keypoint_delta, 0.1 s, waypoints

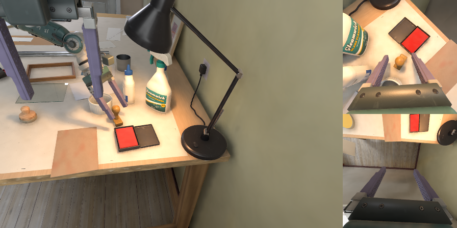R -132 162 250, 1 100 7, 98 -3 19, 80. L -130 422 555, 51 83 -20, -37 0 -93, 66. Camera 1272, 7 60 80, 99 -11 0

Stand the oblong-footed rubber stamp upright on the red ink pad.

R500500500 L499509500517499537487498462
